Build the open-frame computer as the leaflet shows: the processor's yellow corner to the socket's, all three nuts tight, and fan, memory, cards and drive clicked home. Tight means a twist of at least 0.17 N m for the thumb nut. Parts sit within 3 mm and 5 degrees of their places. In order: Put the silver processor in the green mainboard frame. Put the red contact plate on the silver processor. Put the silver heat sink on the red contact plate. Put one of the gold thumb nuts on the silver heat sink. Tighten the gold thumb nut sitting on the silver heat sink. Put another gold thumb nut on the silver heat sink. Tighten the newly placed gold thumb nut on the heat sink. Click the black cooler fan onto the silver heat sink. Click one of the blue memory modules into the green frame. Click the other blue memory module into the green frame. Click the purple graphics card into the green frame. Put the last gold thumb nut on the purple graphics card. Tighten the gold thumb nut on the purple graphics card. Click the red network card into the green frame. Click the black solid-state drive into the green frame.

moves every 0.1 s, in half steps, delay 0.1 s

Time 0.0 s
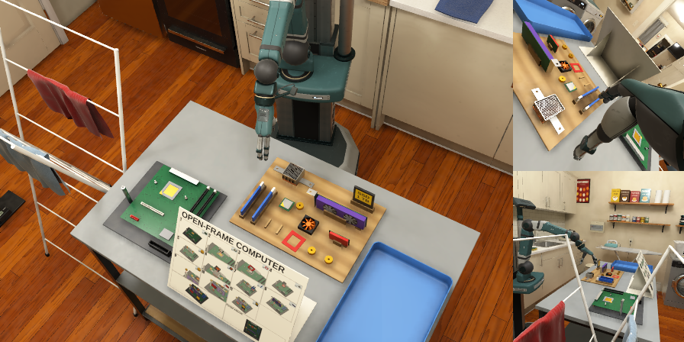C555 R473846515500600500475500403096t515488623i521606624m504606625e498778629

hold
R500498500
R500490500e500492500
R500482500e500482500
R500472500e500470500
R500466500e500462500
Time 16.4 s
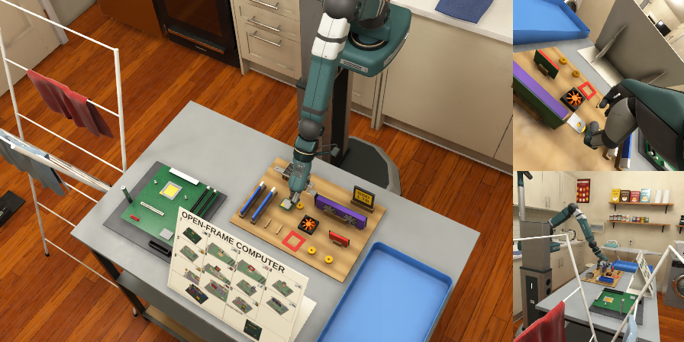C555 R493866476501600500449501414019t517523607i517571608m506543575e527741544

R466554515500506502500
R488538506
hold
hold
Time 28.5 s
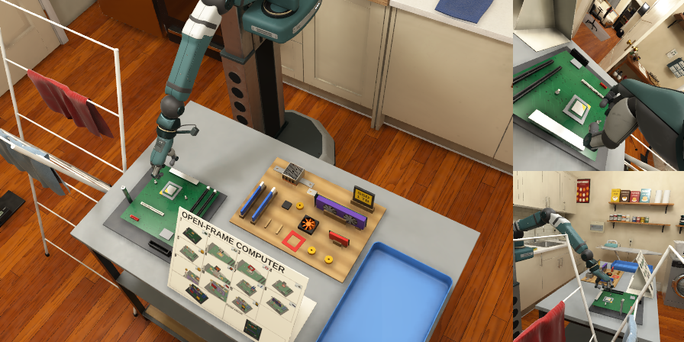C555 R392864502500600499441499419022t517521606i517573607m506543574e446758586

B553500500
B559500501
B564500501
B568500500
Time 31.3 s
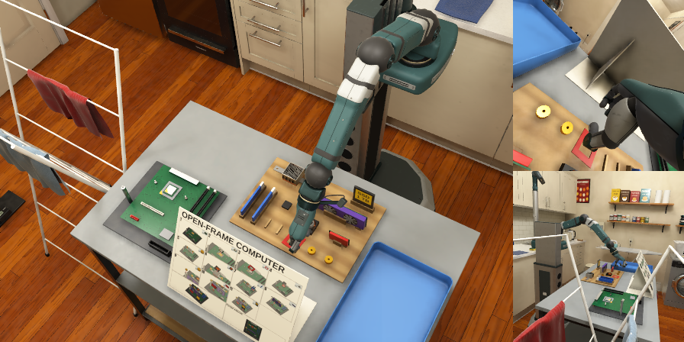C555 R496864433500600499441499419022t517521606i517573607m506543574e552758516

R486516510500502500500t500505500i500495500
R474534521500506500500
R465546529500508500500i500495500
R463548531500508500500t500502500i500496500
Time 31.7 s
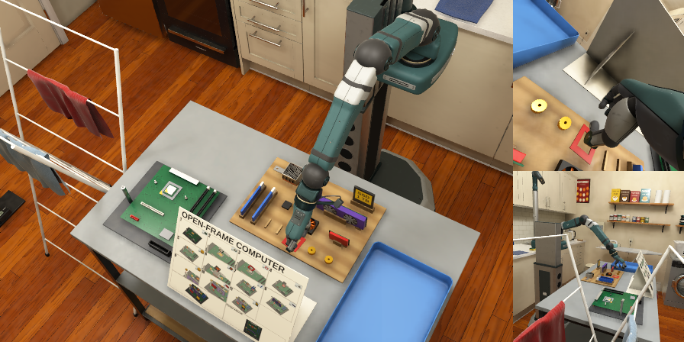C555 R492869437500600499439499421016t517525606i517568608m506543574e549762516

R467542529500506500500t500502500
R472534523502506500500
R484520512t500499500i500499500
R494506506500502500500t501502499i501496499m500500499
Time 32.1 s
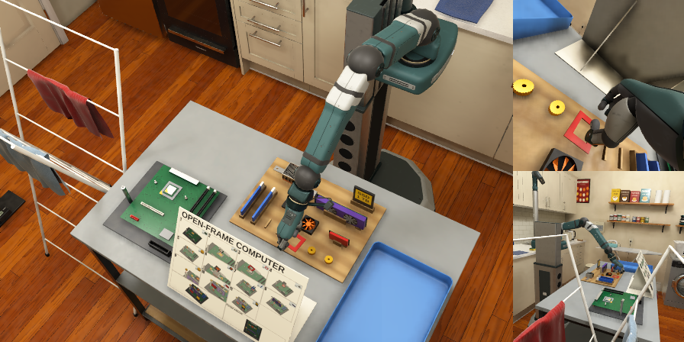C555 R487877441500600500436500423013t517526606i517565608m506543574e545767517

Rt500501500i500499500m499500500
Rt501504499i501496499m500500498
R500502500t500500501i499502500m500500501
R500514500
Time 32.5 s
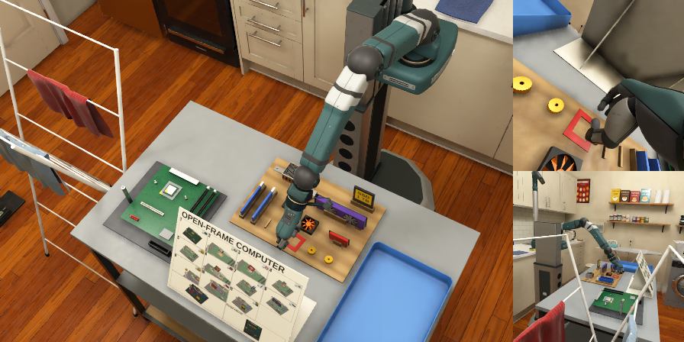C555 R487877441500600500436500423009t517529606i518563607m506543573e545766517

R500526500
R500530500
R500528500
R500526502
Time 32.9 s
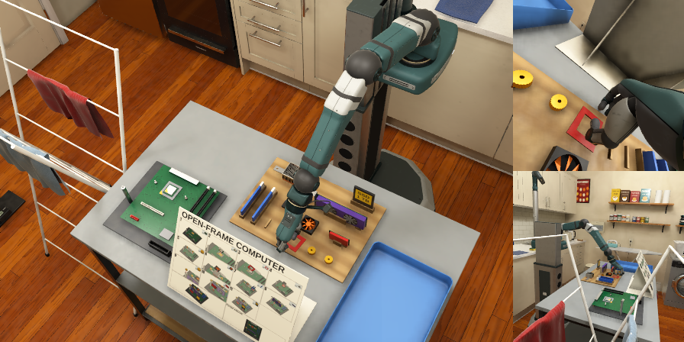C555 R487882441500600500436500423011t517528607i517565607m506543574e544771516

R500522500
R500514500
hold
hold
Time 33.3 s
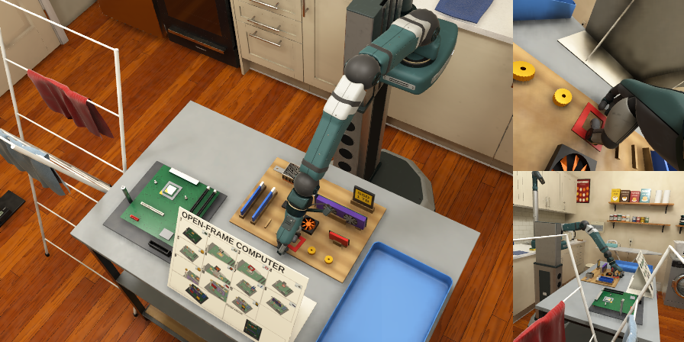C555 R487885441500600500436500423011t517528607i517565607m506543574e544773516

Rt500505500i500496501
hold
Ri500495500
Ri501494500
Rt501502500i501494500
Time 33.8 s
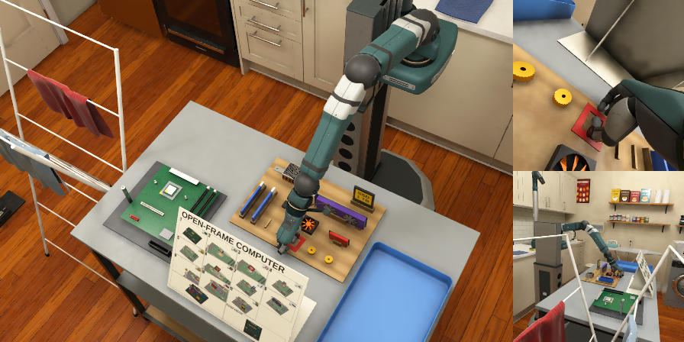C555 R487885441500600500436500423004t517533607i518560608m506543574e544773516

Ri501495500
Rt500503500i500494500
Ri501495500
Rt500500499i500498499
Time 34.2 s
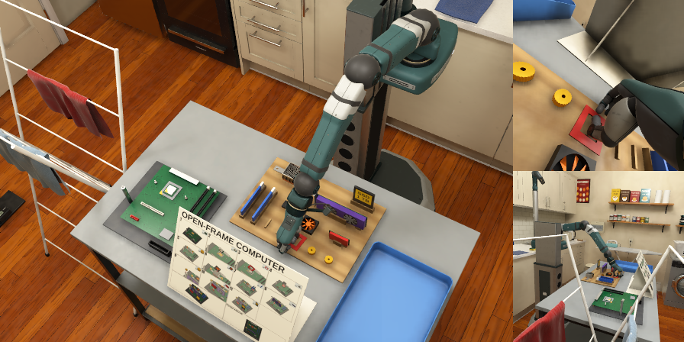C555 R487885441500600500436500423000t518534608i519556609m506543574e544773516

Rt500502497i501497497m500500498
Rt501505496i501495496m500500497
Rm500500497
Rt500506497i501493497m500500497
